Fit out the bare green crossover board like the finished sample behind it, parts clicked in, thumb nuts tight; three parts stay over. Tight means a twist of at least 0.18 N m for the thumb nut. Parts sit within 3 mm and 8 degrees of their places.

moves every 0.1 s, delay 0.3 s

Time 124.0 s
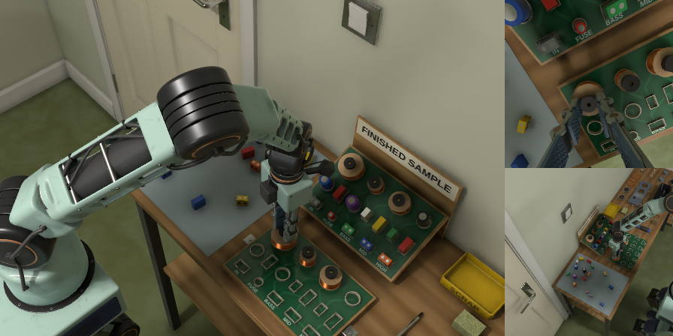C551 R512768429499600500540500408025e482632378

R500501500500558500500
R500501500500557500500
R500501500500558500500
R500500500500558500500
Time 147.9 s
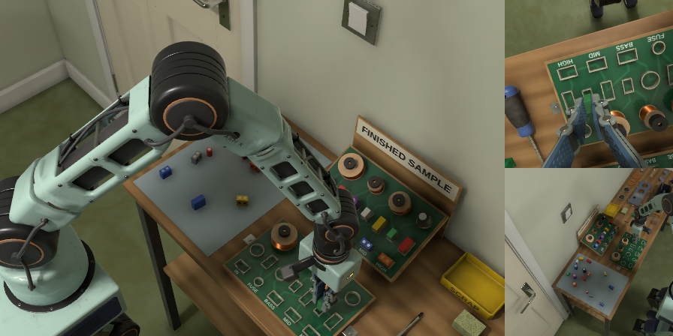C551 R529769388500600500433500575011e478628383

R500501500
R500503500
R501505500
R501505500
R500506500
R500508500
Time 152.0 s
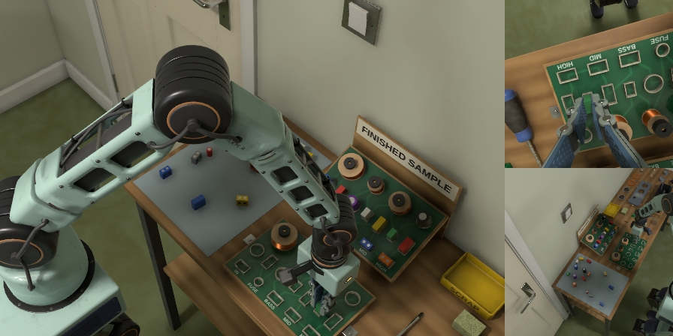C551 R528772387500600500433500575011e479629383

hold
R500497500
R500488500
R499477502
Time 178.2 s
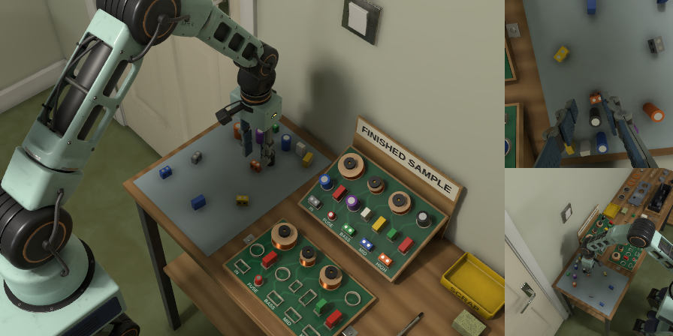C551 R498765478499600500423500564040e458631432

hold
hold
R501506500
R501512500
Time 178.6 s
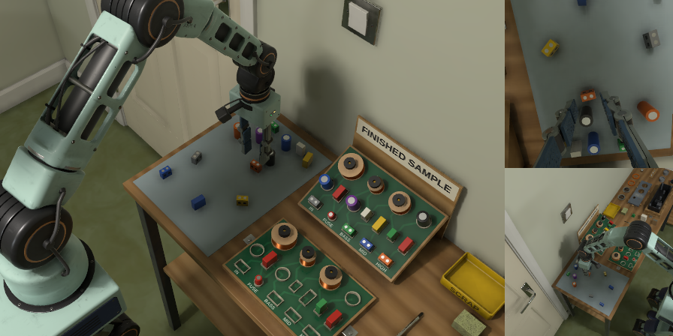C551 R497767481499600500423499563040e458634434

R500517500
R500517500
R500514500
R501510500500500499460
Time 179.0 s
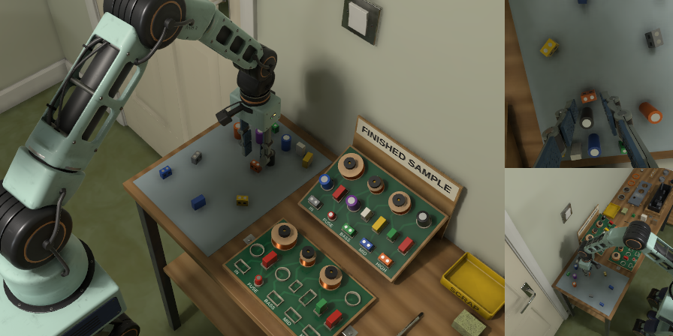C551 R498770481499600500423499563040e459636435

hold
R499502500
R500500500
hold
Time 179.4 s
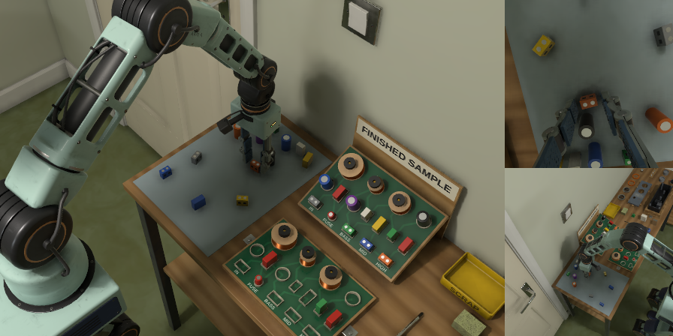C551 R498776481500600500423500563040e461639437

hold
R500498500
R500490500
R500479500
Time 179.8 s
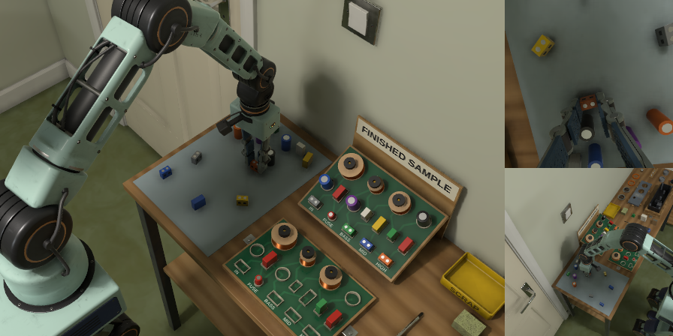C551 R498776481500600500423500563025e460639437

R500468498
R502465493
R505474479
R509486464500501501500
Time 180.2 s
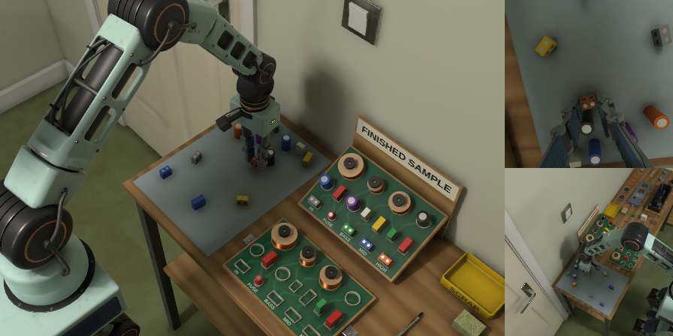C551 R498772481500600500423500563025e459636435

R513496451500502501500
R515499443499503500500
R515500440499503500500
R516500439499503500500
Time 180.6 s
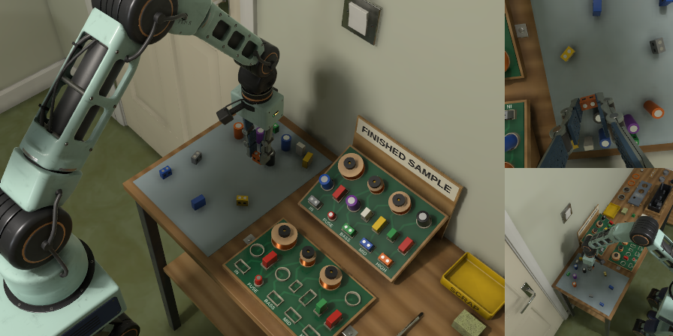C551 R499761472500600501423500564025e457627427

R516500440499503501500
R516500438499503500500
R515500440500502500500
R516500439500502500500
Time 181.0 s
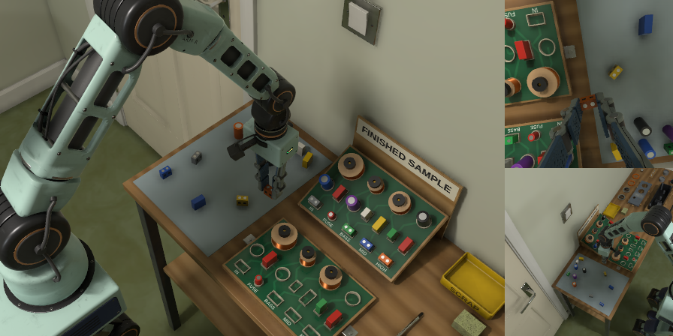C551 R506760446500600501426499567025e461621414

R516500439499503500500
R515500440499503500500
R515500440499503500500
R516500439500503500500
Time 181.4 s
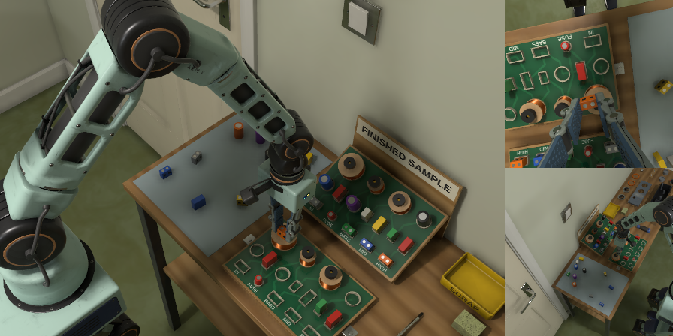C551 R512760419500600501428499570025e465619400

R515500441500503500500
R513502448
R509510462499501500500
R506518477
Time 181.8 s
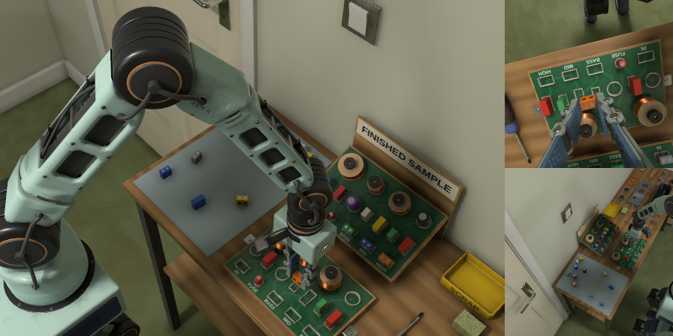C551 R519760393499600501432499573025e468618386

R503522490499501499500
R501520498
R500512500
R500504500
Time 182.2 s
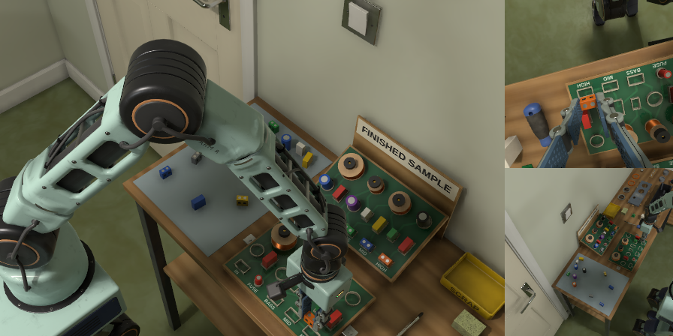C551 R522764375499600501433498574025e473622376

hold
hold
hold
R500502501
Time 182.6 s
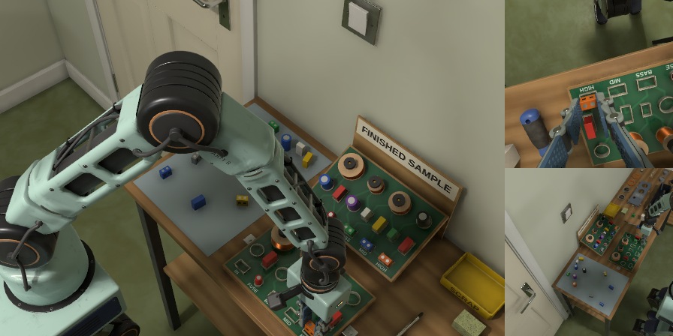C551 R523770375500600500434500575025e476625376

R500503501
R500505500
R500505500
R500505500
R500506500
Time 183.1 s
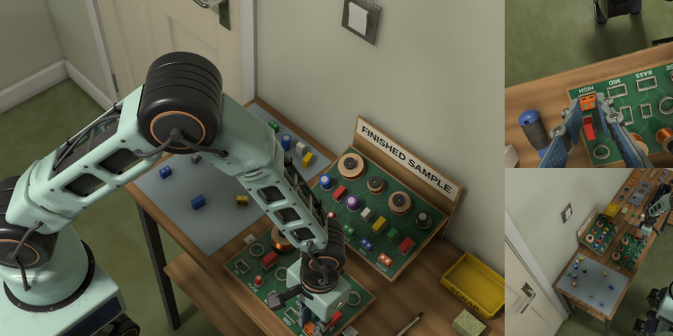C551 R523771375500600500434499575025e477626376

R500506500
R500509500
R500511500
R500500500
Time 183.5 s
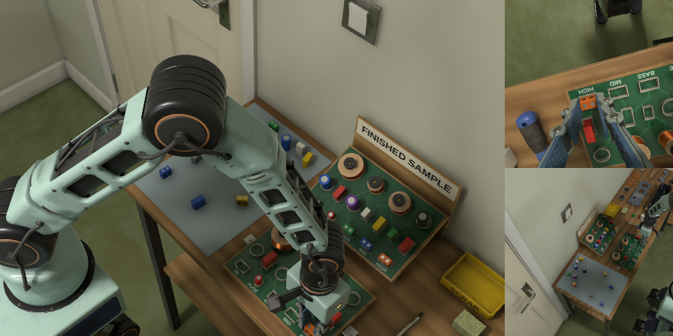C551 R523773375500600501434500575025e478627376

hold
hold
hold
hold
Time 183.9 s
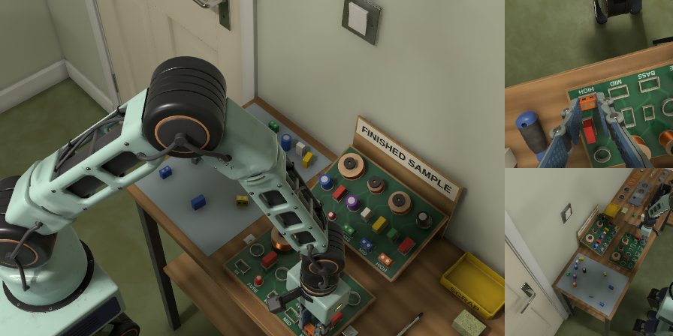C551 R523773375500600501434499575025e478627376

hold
R500500500500500500510
R500500500500500500506
hold
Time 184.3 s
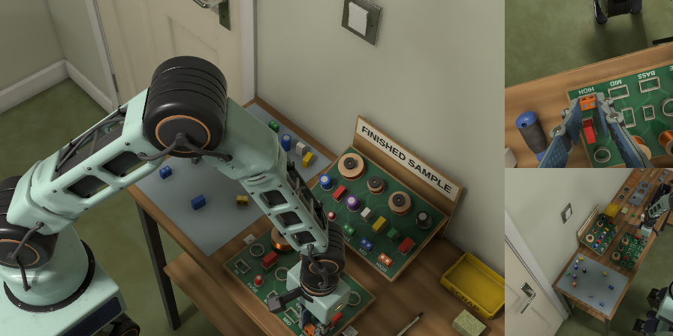C551 R523773375500600501434499575025e478627376

hold
R500498500
R500489500
R500479502
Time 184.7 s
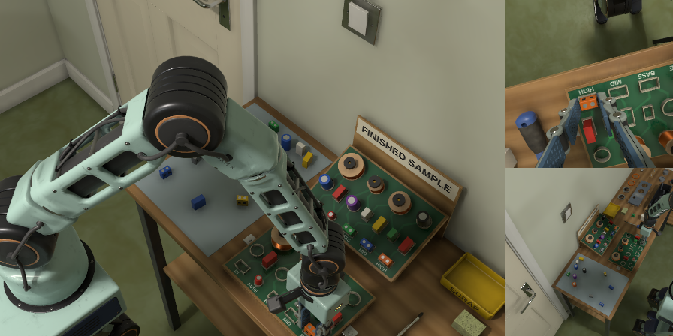C551 R523773375500600501434499575031e478627376

R499470508
R497470518500500501509
R496480535
R495491549500501500500
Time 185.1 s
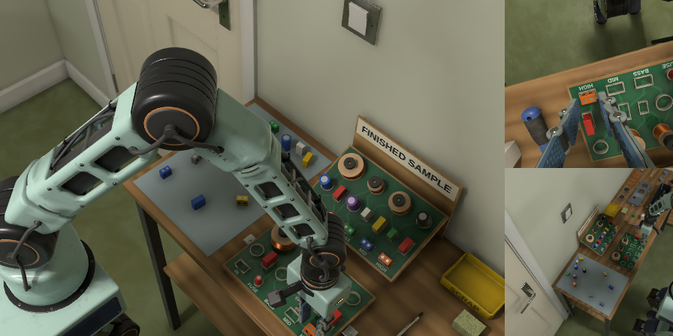C551 R523766376500600501434499575031e475624376

R493498558
R493500561500501500500
R493501562
R493501563
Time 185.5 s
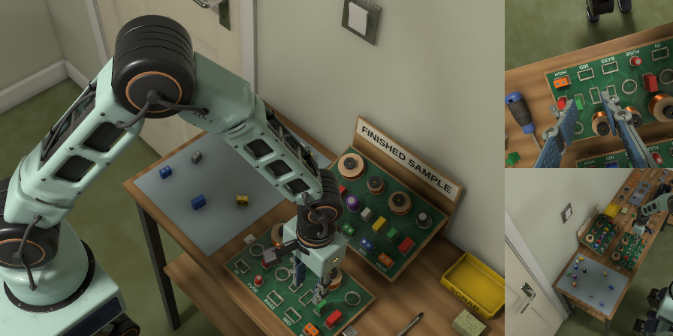C551 R521759392500600500434500575040e469619384

R493500562
R492500561501501500500
R493500561
R493500561500501500500
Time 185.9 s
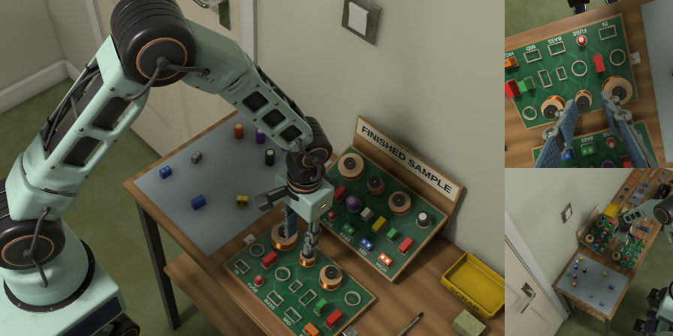C551 R518759420500600500435500576040e467620399

R493500563500501500500
R493500562
R493500561501501500500
R493500561
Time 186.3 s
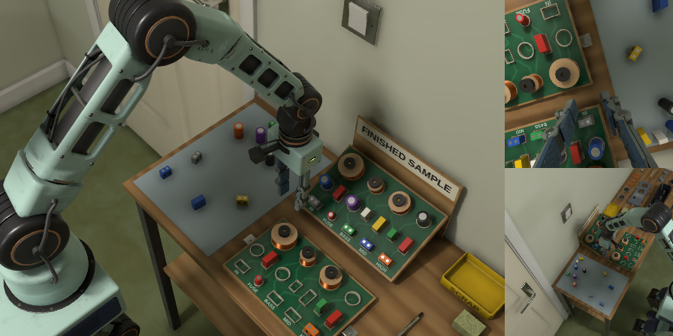C551 R516759447500600499436500577040e465624413

R493500562
R493500561501501500500
R493500563
R493502562
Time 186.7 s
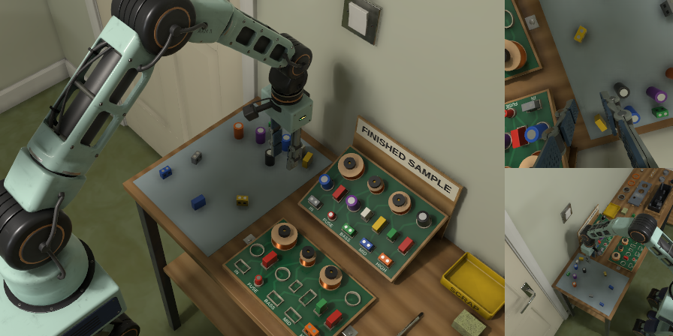C551 R513759474499600499437500578040e463632427

R494509555
R495515547501501499500
R497519532
R499518517
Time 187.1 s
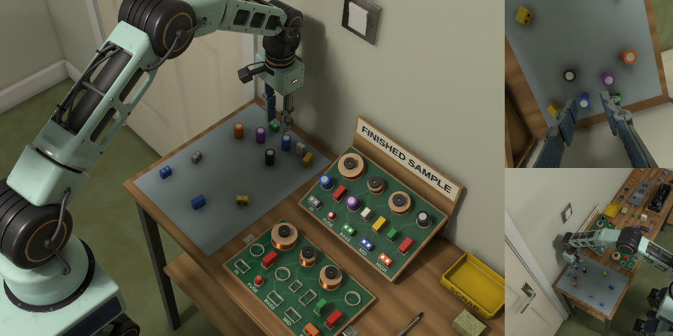C551 R510760500499600499438500578040e461645440

R500511506
hold
hold
hold
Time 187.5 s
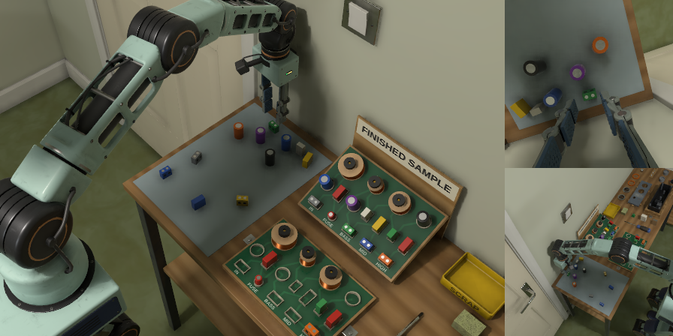C551 R509767512499600499439500579040e461660449

hold
R501501500
R501506500
R500511500500499500500
R500516500
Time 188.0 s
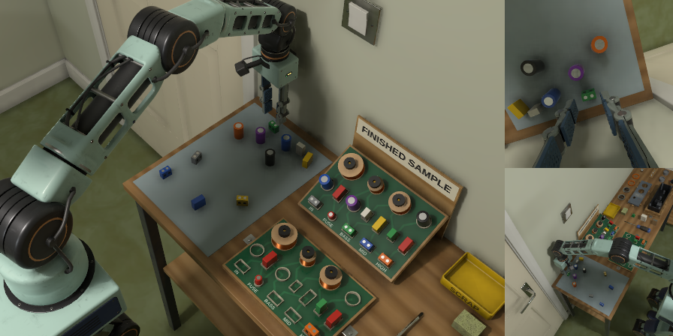C551 R509767512500600500438500579040e461660449

R500518500
R500516500
R500511500500500500460
R500504500
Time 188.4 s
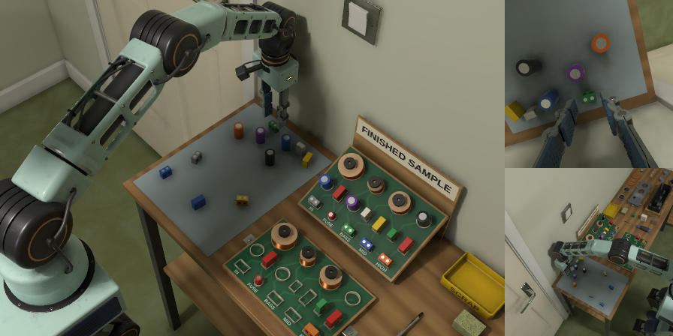C551 R509772512500600500438500578040e462663449

hold
hold
hold
hold
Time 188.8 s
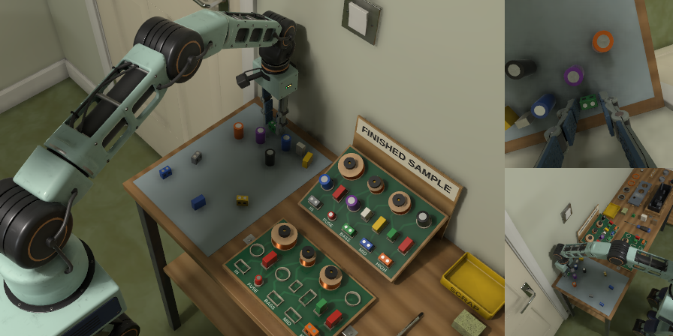C551 R509777512499600500438500578030e462666450

R500498500
R500490500
R500479499
R500468497
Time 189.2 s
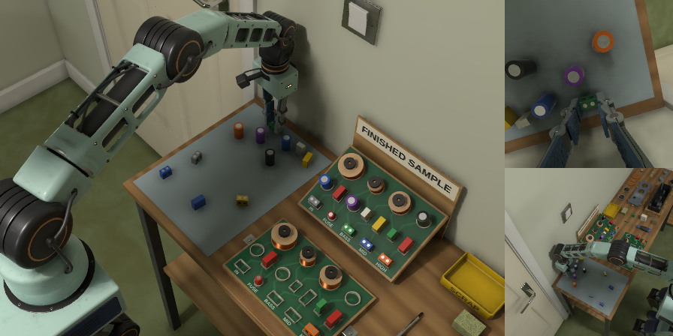C551 R509777512500600500438500578025e462666450

R500465493
R500474479
R500486464
R499495451500499501500
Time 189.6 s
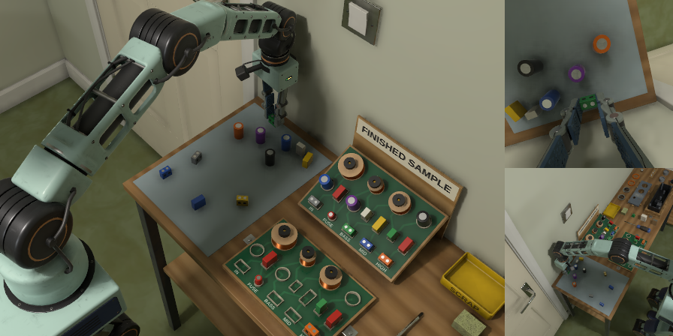C551 R509768512500600500438500578025e461660448

R499498442
R499500438
R499500438499499500500
R499500437
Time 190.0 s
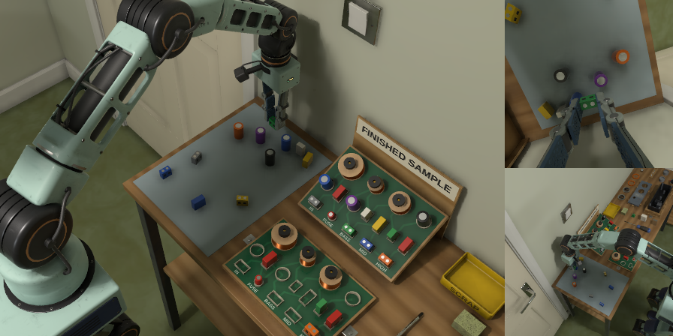C551 R509761498500600501437499578025e461644440

R499500437
R500500437499499501500
R500500437
R499500438
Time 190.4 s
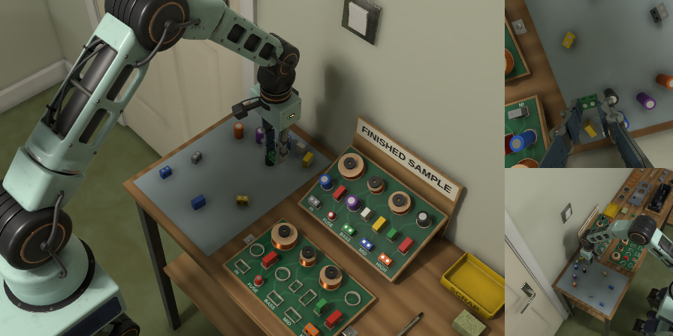C551 R508760470500600501436499577025e461630427

R499500439499499500500
R500500438
R500500438
R500500438499499501500
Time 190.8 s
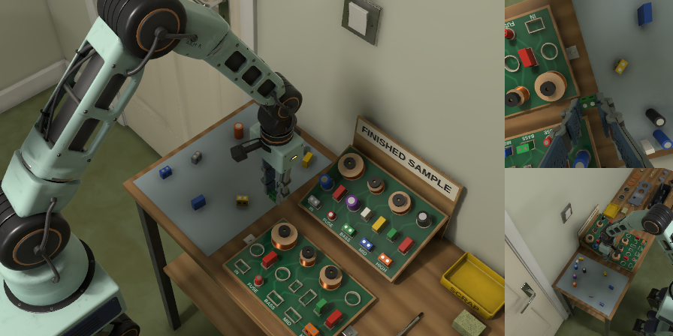C551 R507760443500600501436499576025e462621413

R500502439
R500510443499499500500
R499518452
R499522468
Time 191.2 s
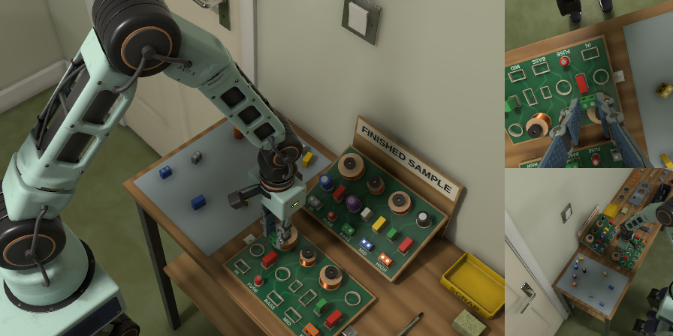C551 R507760416499600501434499575025e463616398

R500521482
R500512494
hold
hold
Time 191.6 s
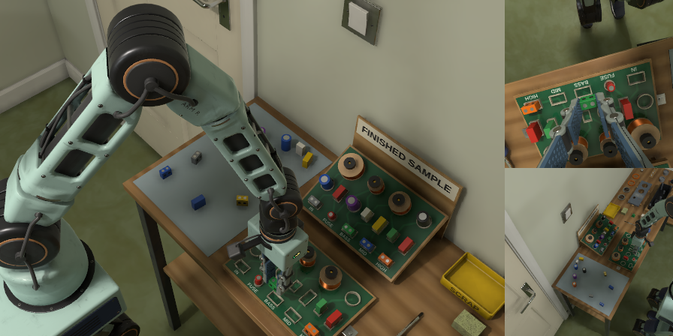C551 R506767395499600501434499575025e468618388

R500500500
hold
R500501500
R500503500
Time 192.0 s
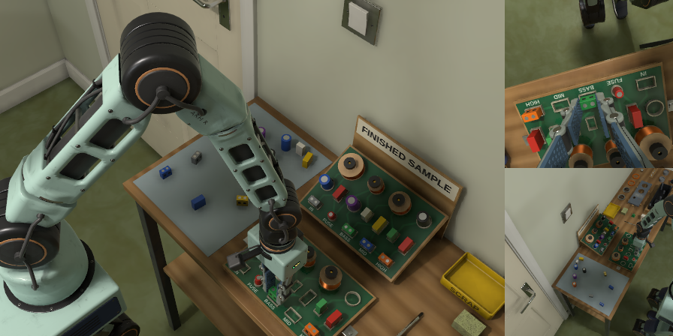C551 R506770393499600500434500575025e470620388

R501505500
R501505500
R500506500
R500506500
R500506500
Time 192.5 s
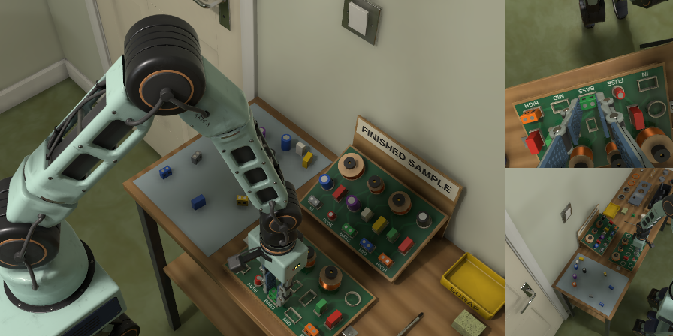C551 R506772393499600500434499575025e471621388

R500508500
R500510500
R501501500500500500500
R500501500
